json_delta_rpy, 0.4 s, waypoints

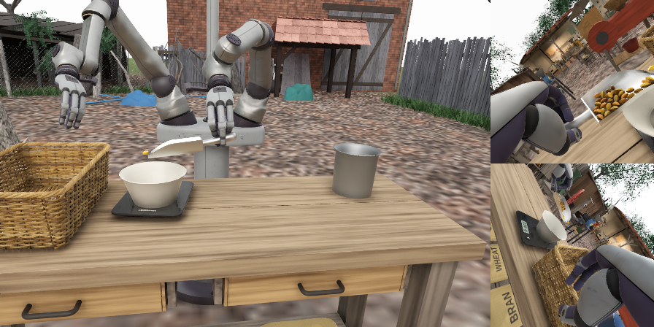R 561 -391 915, 34 -12 -93, 78 60 21, 34, tips 16 27 137, 25 77 138, 5 77 138, -14 77 134. L 741 44 921, 32 10 -94, -95 -3 -32, 5, tips 18 -46 135, 24 -66 113, 6 -70 140, -11 -36 113. Camera 1569 58 1139, -95 6 -32, 5 100 4

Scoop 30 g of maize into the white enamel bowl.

{"right": {"position": {"x": -0.1, "y": -0.1, "z": 0.0}, "thumb": {"thumb_x": 0.5, "thumb_y": -0.1, "thumb_z": 0.0}, "index": {"index_x": -0.4, "index_y": 0.1, "index_z": 0.0}, "middle": {"middle_x": 0.0, "middle_y": -0.1, "middle_z": 0.2}, "ring": {"ring_x": 0.2, "ring_y": -0.1, "ring_z": 0.1}}, "left": {"position": {"x": 2.4, "y": -6.4, "z": 15.0}, "rotation": {"roll": 13.8, "pitch": -2.9, "yaw": -0.3}, "grip": 0.00, "thumb": {"thumb_x": 1.0, "thumb_y": -25.0, "thumb_z": -13.0}, "index": {"index_x": -0.5, "index_y": 1.5, "index_z": 1.3}, "middle": {"middle_x": 0.0, "middle_y": 13.1, "middle_z": -6.0}, "ring": {"ring_x": 0.1, "ring_y": -2.6, "ring_z": 2.6}}}
